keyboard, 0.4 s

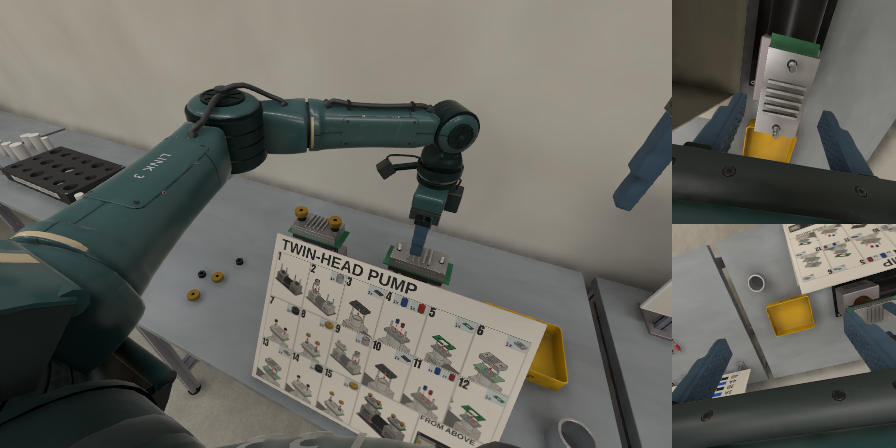R 294 133 170, 0 100 0, -88 0 48, 110. L 162 369 405, -1 100 0, 43 1 90, 71. Base. Head 29 40. Camera 610, 0 64 77, 100 0 0

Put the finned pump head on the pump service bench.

L> d5 f43 s2
